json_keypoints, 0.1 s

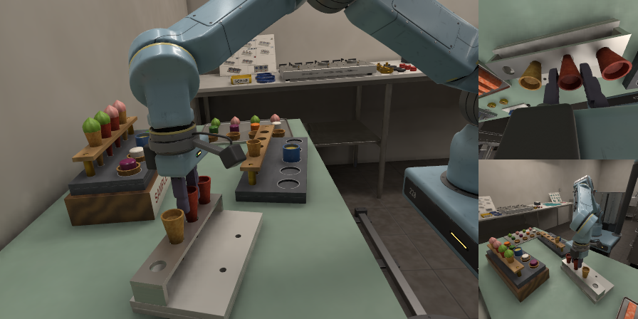R 646 207 951, 0 0 -100, -22 -98 0, 31. Base. Camera 531 637 1186, 6 -93 -37, -100 -3 -8
{"arm": {"points": [646.2, 206.1, 1070.6, 651.6, 231.2, 950.7, 640.4, 181.9, 950.5]}, "base": [0.0, 0.0, 0.000]}

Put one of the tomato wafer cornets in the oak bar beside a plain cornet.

{"arm": {"points": [645.9, 205.2, 1106.6, 651.3, 229.9, 986.7, 640.3, 181.4, 986.5]}, "base": [0.0, 0.1, 0.000]}
